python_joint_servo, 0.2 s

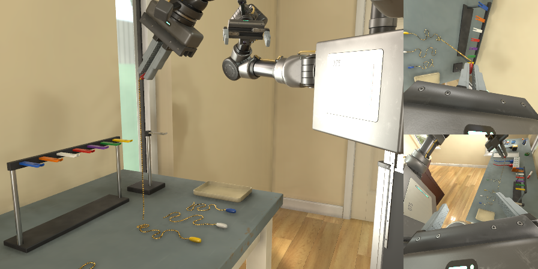R joints 89 67 -22 140 -61 36 -57, 342 -203 423, 26 85 -45, 96 -27 6, 110. L joints 116 23 -88 83 -69 8 24, 662 88 337, 46 -40 -79, 58 -54 61, 8. Torso joints 699. Camera 724 793 333, -23 -96 -18, -97 24 -1
right.servo_j([1.546, 1.175, -0.386, 2.438, -1.058, 0.625, -1.003])
right.gripper.move(0.110)
left.servo_j([2.017, 0.406, -1.536, 1.446, -1.209, 0.132, 0.424])
left.gripper.move(0.008)
torso.move(0.699)

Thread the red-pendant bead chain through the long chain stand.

left.gripper.move(0.000)
